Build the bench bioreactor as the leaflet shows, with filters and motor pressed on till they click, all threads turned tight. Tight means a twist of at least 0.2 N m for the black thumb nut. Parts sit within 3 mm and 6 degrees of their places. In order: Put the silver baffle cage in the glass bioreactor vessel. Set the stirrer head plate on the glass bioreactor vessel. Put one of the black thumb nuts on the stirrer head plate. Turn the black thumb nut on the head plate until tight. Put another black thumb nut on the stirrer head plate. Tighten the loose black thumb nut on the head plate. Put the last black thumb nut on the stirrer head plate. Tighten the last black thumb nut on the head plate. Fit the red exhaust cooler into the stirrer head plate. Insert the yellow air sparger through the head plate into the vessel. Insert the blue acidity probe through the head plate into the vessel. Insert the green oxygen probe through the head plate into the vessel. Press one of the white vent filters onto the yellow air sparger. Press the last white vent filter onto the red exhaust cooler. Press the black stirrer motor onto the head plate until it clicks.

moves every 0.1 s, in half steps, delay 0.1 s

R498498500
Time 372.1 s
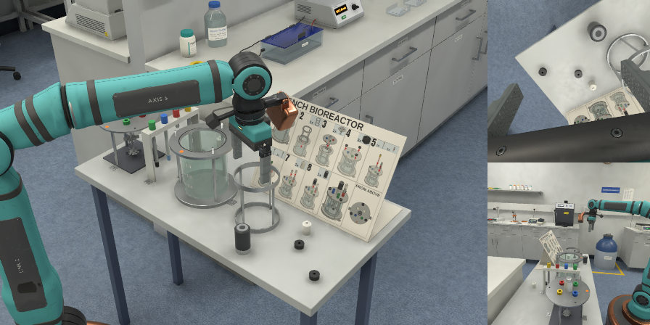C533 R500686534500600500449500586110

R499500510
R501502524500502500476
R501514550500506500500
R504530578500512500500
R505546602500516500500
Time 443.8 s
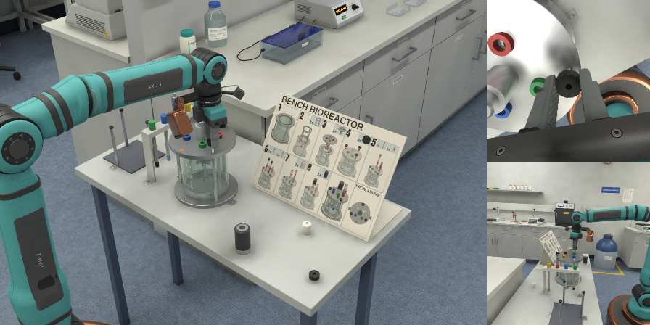C533 R474711603501600500549499413024

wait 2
R500500498
R500502498
R500506498
R500508500
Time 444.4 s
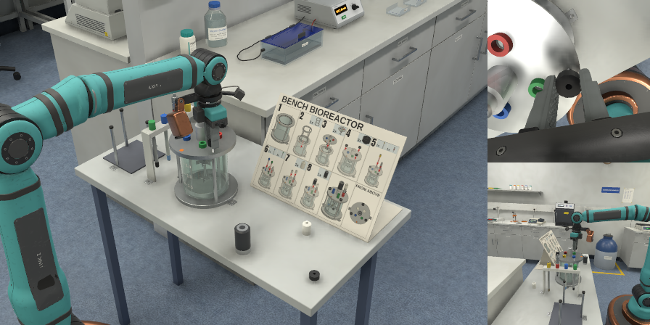C533 R474711602500600500549499413024

R500510500
R500512500
R498514498
R500514498
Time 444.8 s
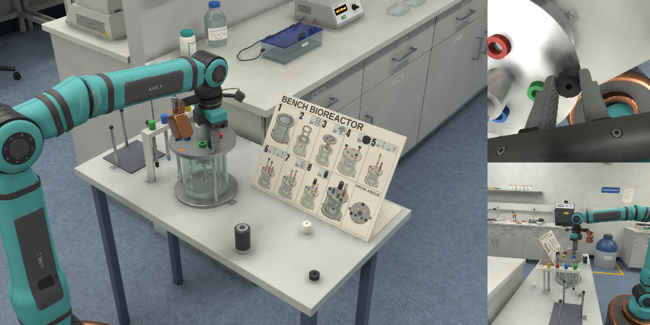C533 R474713602500600500549499413024

R500512498
R500508498
hold
R500504500
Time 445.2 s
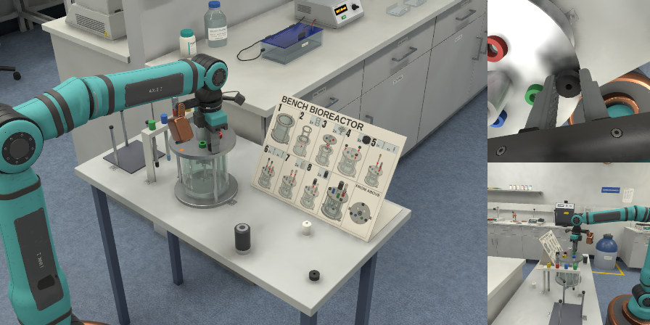C533 R474715602500600500549500413024

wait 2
R500504500500546500500
R500504500502592500500
R500504500502632500500
R500504500502646500500
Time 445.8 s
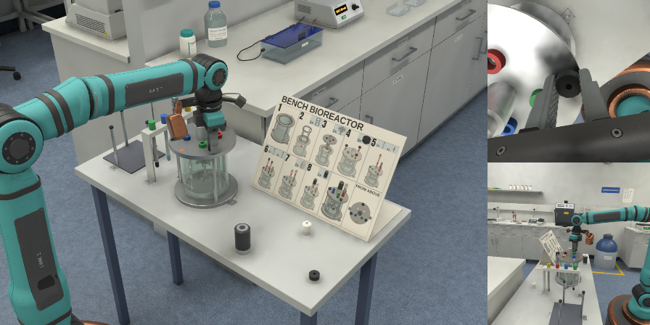C533 R474715602500600500525500403024

R500504500502650498500
R500504500502652498500
R500504500502652498500
R500504500502652498500
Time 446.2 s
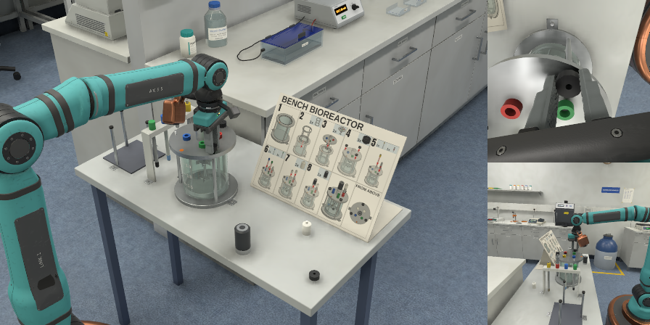C533 R474715602500600499447500415024

R500504500502652498500
R500504500502652498500
R500504500502654498500
R500504500502654498500
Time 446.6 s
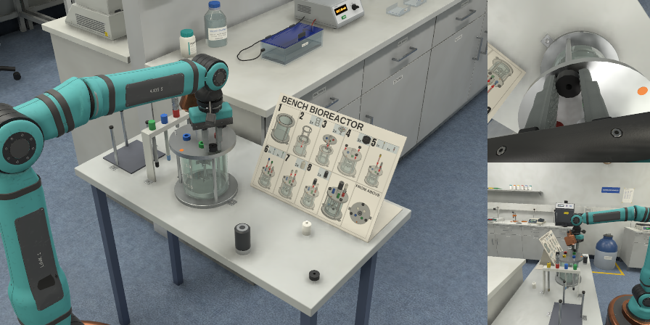C533 R474715602499600500402499481024

R500504500500654498500
R500504500500652498500
R500504500500652498500
R500504500500652498500
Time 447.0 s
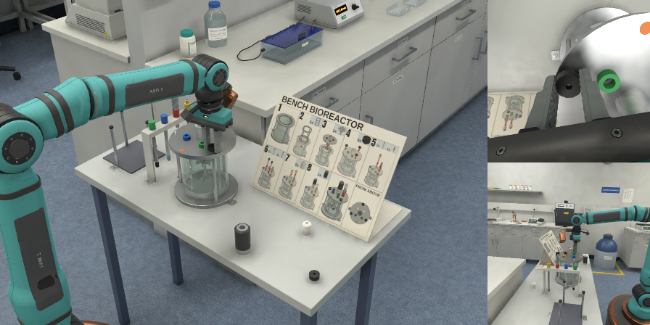C533 R474715602499600500419499559024

R500504500500652498500
R500502500500652498500
R500502500498652498500
R500502500498652498500
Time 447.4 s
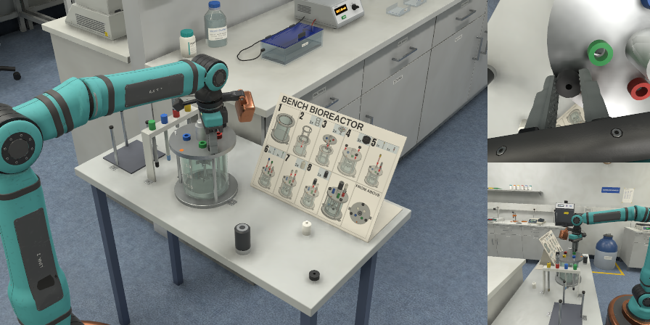C533 R474715602500600501488499599024

R500502500498652498500
R500500500498652498500
R500500500500654500500
R500500498500654500500
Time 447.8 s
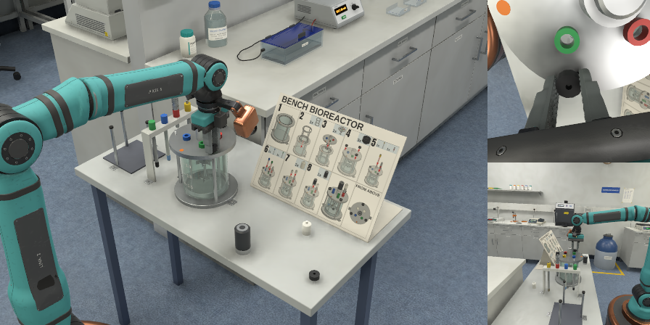C533 R474715602500600500565500576024

R500500498500654500500
R500498498500652500500
R500498498500652500500
R500498498500644500511
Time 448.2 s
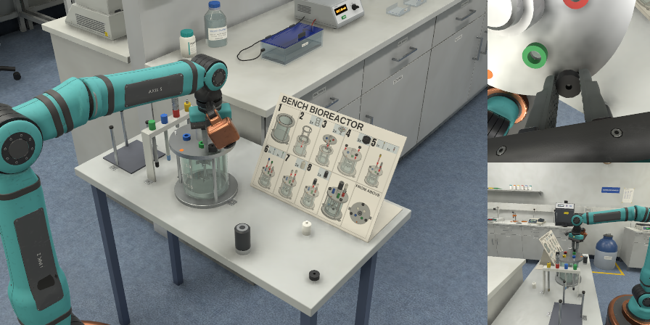C533 R474715602500600500600500504024

R500498498500606500500
R500498498500562500500
hold
R498496498500500500500
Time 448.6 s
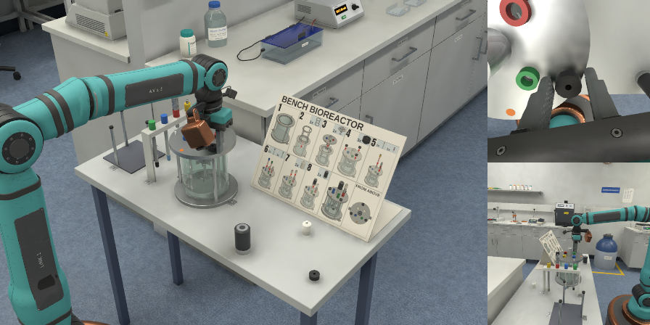C533 R474715602501600500587499450035

R498496498500456500500
R498498500500408500500
R500498500500372500500
R500498498500354500500
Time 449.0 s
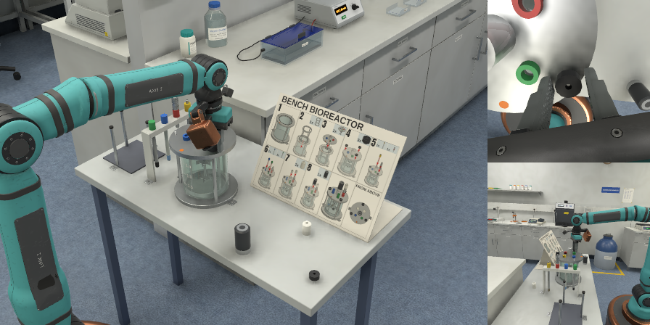C533 R474715602500600500597499474035

R500498498500348500500
R498498498500348500500
R498498498500348500500
R498498498500348500500
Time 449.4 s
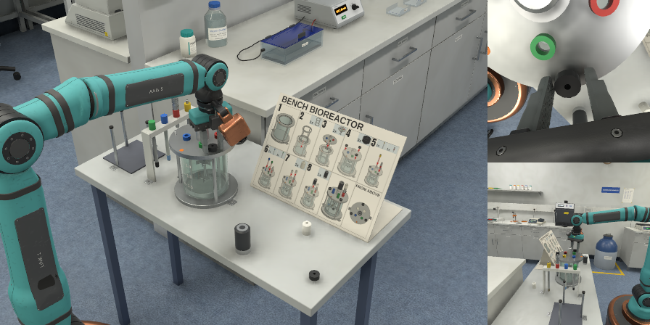C533 R474715602500600500585500553035

R498498498500346500500
R498498498500346500500
R500498498500346500500
R500496498500348500500
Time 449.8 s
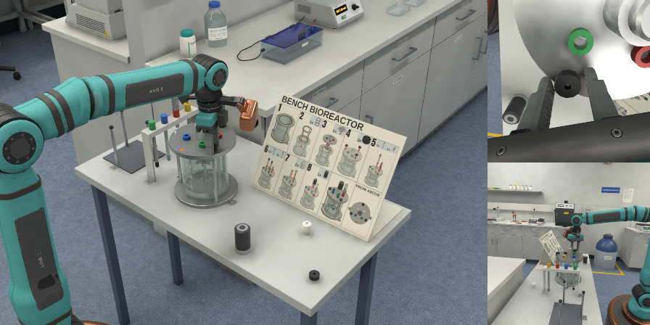C533 R474715602500600500518500598035

R500496498500348500500
R498496498500348500500
R498498498500348500500
R498498498500348500500
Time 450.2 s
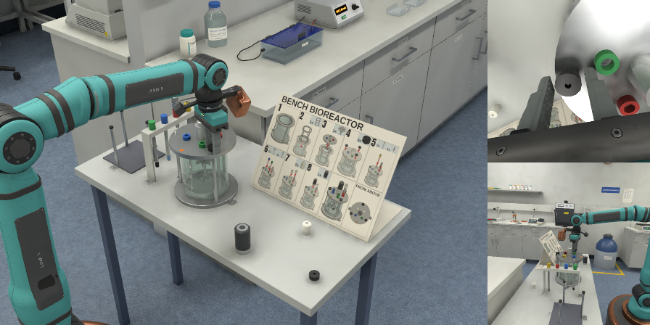C533 R474715602500600499440501580035

R500498498500346500500
R500498498500346500500
R500498498500346500500
R500498498500348502500
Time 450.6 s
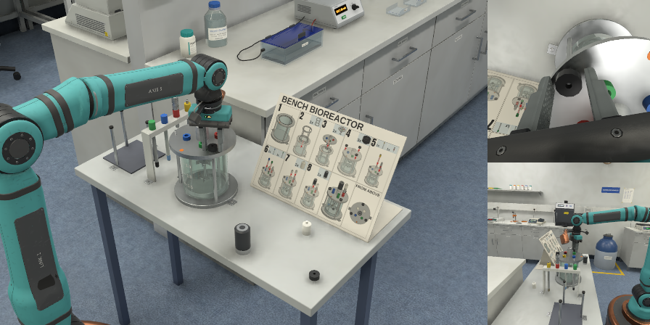C533 R474715602501600500400501509035

R500498498498348502500
R500498498498348502500
R498498498498348500500
R498498498500348500500
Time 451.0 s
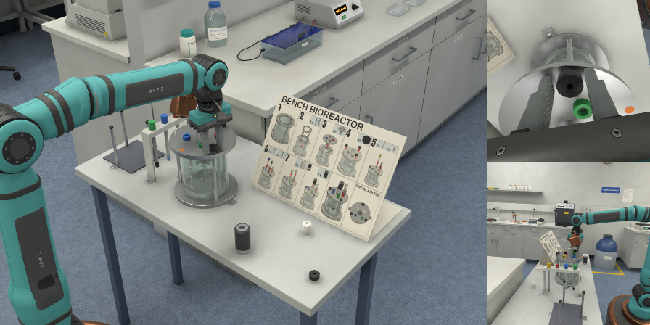C533 R474715602500600500426500432035

R498496498500348500500
R500496498500354500500
R500498498498392500500
hold
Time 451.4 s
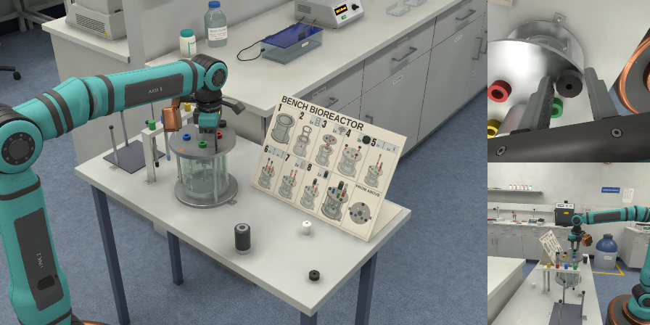C533 R474715602501600500498500400035

hold
R498498498500494500465
hold
hold
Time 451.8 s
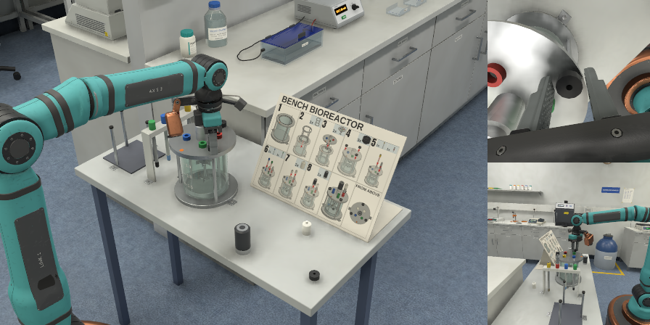C533 R474715602501600500516500401035

hold
hold
hold
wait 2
R500498500500546500500
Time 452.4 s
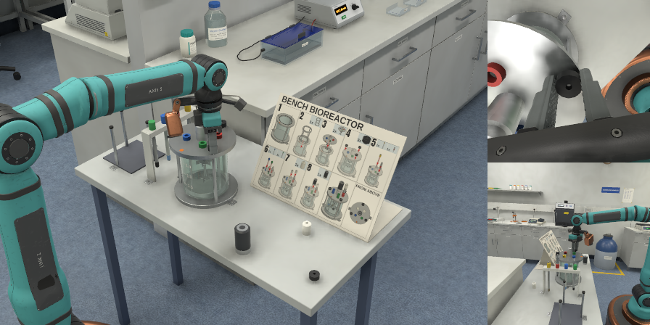C533 R474715602501600500516500401026

R500498498500592500500
R500498498502632500500
R500498500502646500500
R500498500502650500500
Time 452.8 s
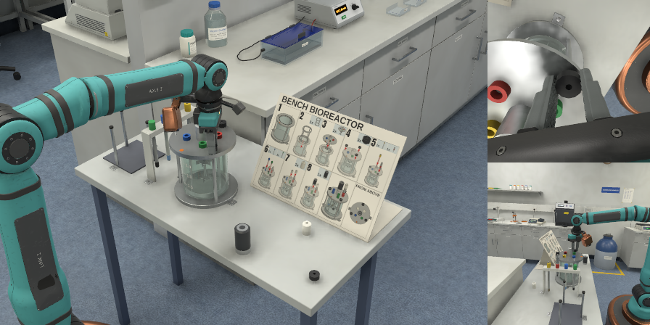C533 R474715602500600500480500402026

R500498500502652500500
R500498500502652498500
R500498500502654498500
R500498500502652498500
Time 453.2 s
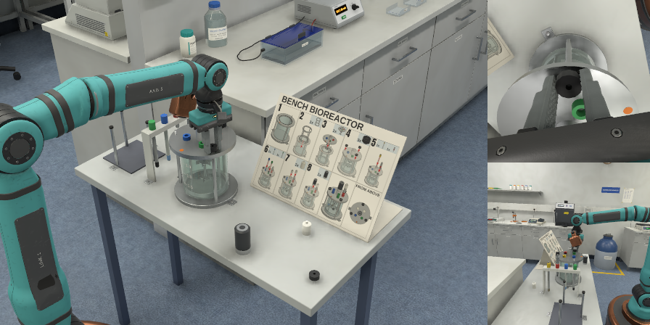C533 R474715602500600499415500448026

R500498500502654498500
R500498500502652498500
R500498500502654498500
R500498500502652498500
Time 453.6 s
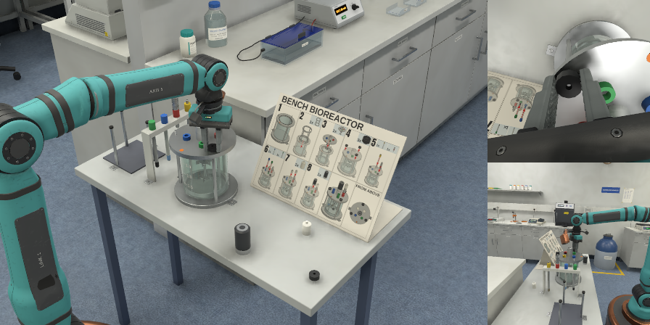C533 R474715602500600500404500528026

R500498500500652498500
R500498500500652498500
R500498500500654498500
R500498500500654498500
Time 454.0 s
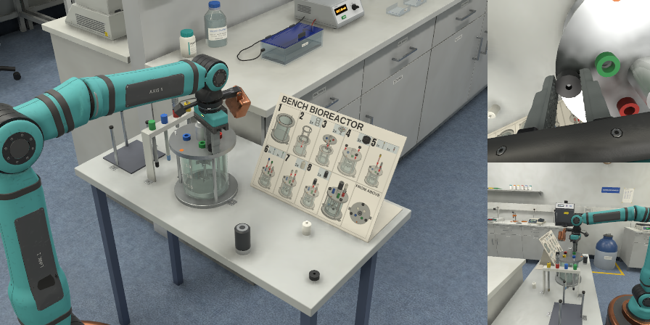C533 R474715602499600500456500590026

R500498500500652498500
R502498500500652498500
R502498500500652498500
R500498498498654498500
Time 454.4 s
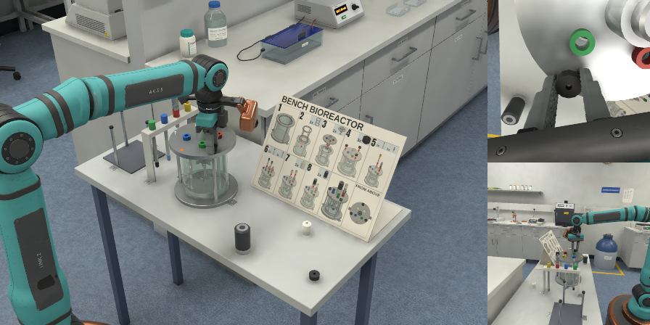C533 R474715602500600501537500593026

R500498498498654498500
R500498498498652498500
R500498498500652500500
R500498498500652500500
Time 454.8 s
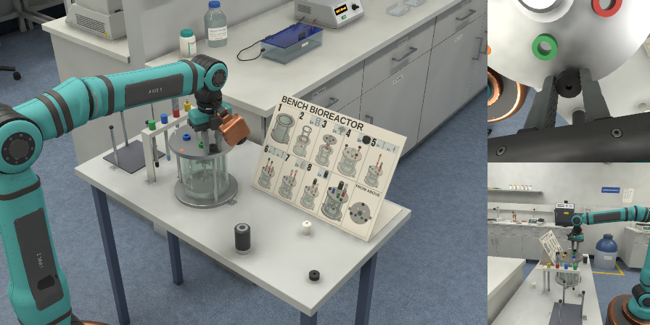C533 R474715602500600500594500535026

R500498498500646500510
R500498498500606500509
R500498498500554500500
R500496498500478500500
